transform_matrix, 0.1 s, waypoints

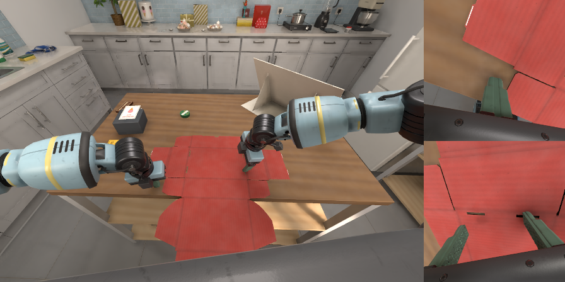R 521 -181 27, 25 11 -96, -97 -1 -25, 87. L 451 161 13, 14 -5 -99, 6 -100 6, 0. Base. Head -7 46. Camera 144 -9 535, 69 -8 -72, -11 -99 0
right matrix: 0.035 -0.968 0.250 0.521 -0.994 -0.008 0.106 -0.181 -0.100 -0.252 -0.962 0.027; gripper: 0.087
left matrix: 0.989 0.057 0.139 0.451 0.065 -0.997 -0.051 0.161 0.135 0.060 -0.989 0.013; gripper: 0.000
base: 0.000 0.000 0.000
head: -0.115 0.803

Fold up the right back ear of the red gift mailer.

right matrix: 0.033 -0.964 0.265 0.523 -0.994 -0.004 0.110 -0.182 -0.105 -0.267 -0.958 0.015; gripper: 0.091
left matrix: 0.990 0.052 0.131 0.451 0.058 -0.997 -0.047 0.161 0.128 0.054 -0.990 0.006
base: 0.000 0.001 0.000
head: -0.121 0.798
